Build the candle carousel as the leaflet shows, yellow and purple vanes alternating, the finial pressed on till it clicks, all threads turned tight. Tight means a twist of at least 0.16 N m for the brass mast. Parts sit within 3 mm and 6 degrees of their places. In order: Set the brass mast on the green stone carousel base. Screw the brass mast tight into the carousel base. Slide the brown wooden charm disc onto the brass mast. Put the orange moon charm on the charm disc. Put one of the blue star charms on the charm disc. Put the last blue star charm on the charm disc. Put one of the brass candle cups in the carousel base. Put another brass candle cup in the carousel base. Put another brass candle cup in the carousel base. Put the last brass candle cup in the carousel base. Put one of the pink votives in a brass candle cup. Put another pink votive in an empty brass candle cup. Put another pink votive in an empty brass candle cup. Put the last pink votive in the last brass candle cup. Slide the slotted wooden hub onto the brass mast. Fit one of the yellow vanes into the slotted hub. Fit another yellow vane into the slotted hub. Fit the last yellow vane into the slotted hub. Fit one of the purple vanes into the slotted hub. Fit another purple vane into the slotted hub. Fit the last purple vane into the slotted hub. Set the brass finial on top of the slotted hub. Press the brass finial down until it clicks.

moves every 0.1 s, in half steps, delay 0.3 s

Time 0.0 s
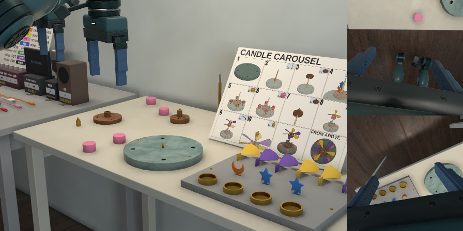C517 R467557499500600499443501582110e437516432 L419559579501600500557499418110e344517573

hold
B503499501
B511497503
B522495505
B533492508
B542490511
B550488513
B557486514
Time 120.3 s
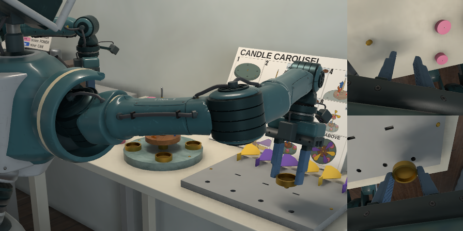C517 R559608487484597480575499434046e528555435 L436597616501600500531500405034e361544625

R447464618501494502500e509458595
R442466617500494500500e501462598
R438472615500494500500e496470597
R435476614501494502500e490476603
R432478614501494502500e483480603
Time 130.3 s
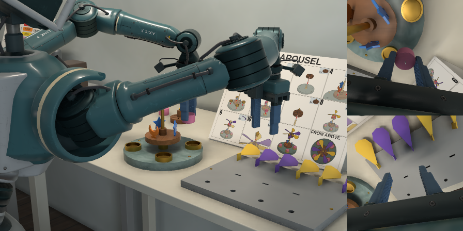C517 R556598533500600499554499416054e533541462 L512605580500600500541500591036e439534594

hold
L500500500
hold
L500500500
L502504499
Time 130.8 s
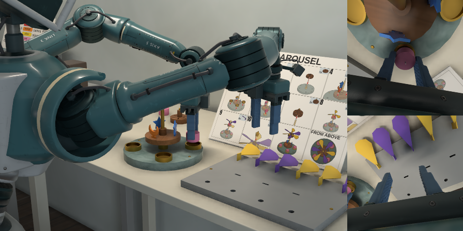C517 R556598533500600499554499416054e533541462 L514614572500600500522500598036e444537590

L503508498
L503512498
L500512500
L500512500
L500510500
L500510500
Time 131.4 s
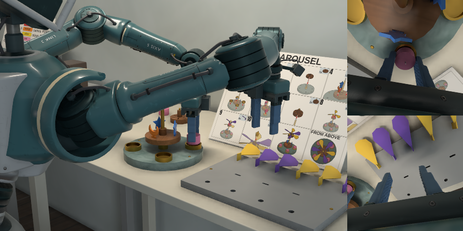C517 R556598533500600499554499416054e533541462 L514616571500600500522500598036e444538589

L498510501
hold
hold
L500504500500500500510
hold
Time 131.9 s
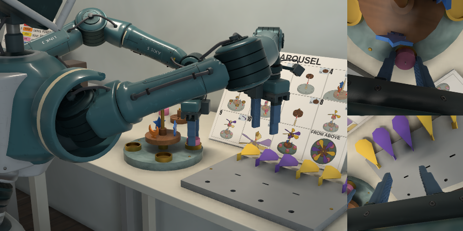C517 R556598533500600499554499416054e533541462 L514619571501600500522500598036e445540590

hold
L500500500
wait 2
L500478500
L498452504
L490424517499500503500
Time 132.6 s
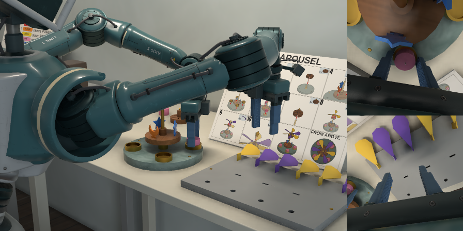C517 R556598533500600499554499416054e533541462 L514619571501600500522500598046e445540590

L478410532500500507500
L455416555501500509500
L431436573502500511500
L410464581503500512500
L395490574505500514508
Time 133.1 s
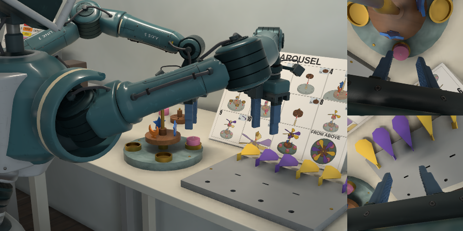C517 R556598533500600499554499416054e533541462 L512605575498600500522500598046e441533591

L384512557503500515500
L378526542503500515500
L376538521504500517500e429482534
L376546499503500515500e436486527
L380550480505500514500e443506534
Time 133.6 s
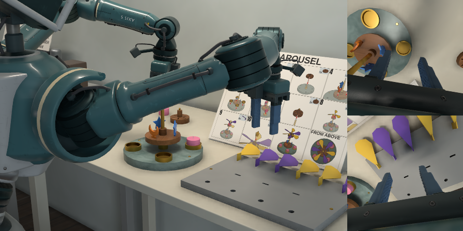C517 R556598533500600499554499416054e533541462 L487597593488599503522500598054e422525605

L387552465505500514500
L397550452502500513500
L407544445501500512500
L429534452502500511500
L455522465503500508500
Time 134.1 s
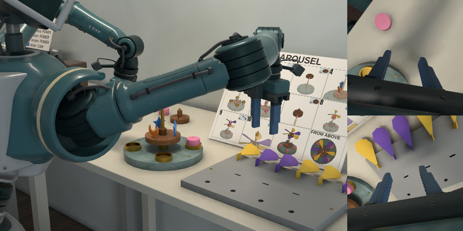C517 R556598533500600499554499416054e533541462 L455609592475597506522500598054e405523614

L478512479502498506500
L493504493
L500500500498500501500
L500500500
L500502500
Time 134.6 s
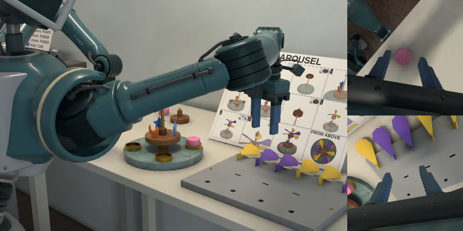C517 R556598533500600499554499416054e533541462 L438616581468594508522499598054e405523613

L500516500
L498530501
L497534499
L497528499
L500518500e507520510
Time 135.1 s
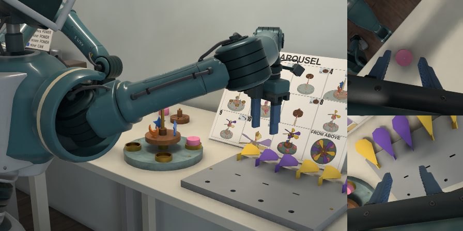C517 R556598533500600499554499416054e533541462 L438618581467594507522500598054e405524614

L500508500e499520513
L500504500e498512508
hold
L500500500
L500500500500500500460
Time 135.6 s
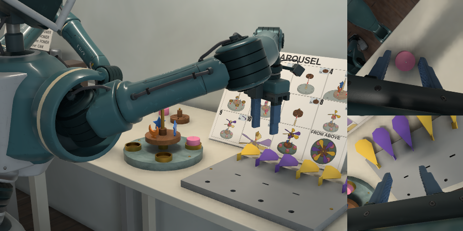C517 R556598533500600499554499416054e533541462 L438624581467594507521500598054e408529616

L500500500500500500460
L500500500500500500460
L500500500500500500460
L500500500500500500490
L500500500500500500490
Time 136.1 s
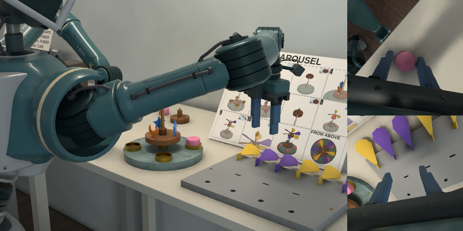C517 R556598533500600499554499416054e533541462 L438624581467594507522500598042e408529616

L500500500500500500490
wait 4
L502486496500508500500
L508472487500520500500
L526466460500540500500
L547468434500560500500
L569470420500570500500
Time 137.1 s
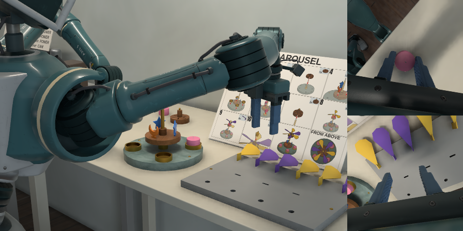C517 R556598533500600499554499416054e533541462 L438623581467594508524500597036e408529616

L584474417500574500500
L597478422500576500500e584502424
L609482433500576500500e573508429
L617486447500574500500e560516440
L621490461500574500500e551524451
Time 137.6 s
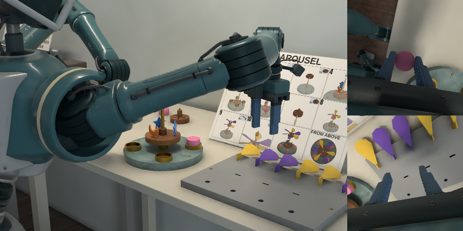C517 R556598533500600499554499416054e533541462 L452615564476594524571500571036e425526603

L620496477499574498500e540528463
L609504489499568498500
L578510498501554497500
L546512503501538497500
L518508505
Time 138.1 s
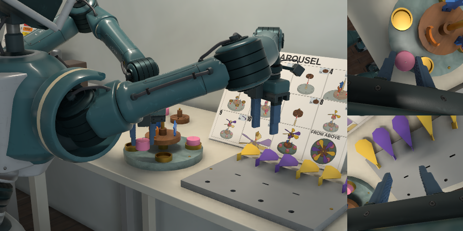C517 R556598533500600499554499416054e533541462 L483612551497594534600501508036e441531587

L505502504500504500500
hold
L501500502500500500500
L500502500
L498506501
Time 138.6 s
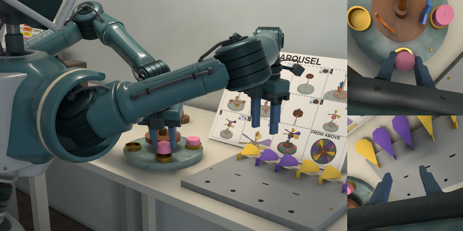C517 R556598533500600499554499416054e533541462 L494614551508594533598500479036e444535586

L498510501
L498510501
L497512499
L499512498
L500512500
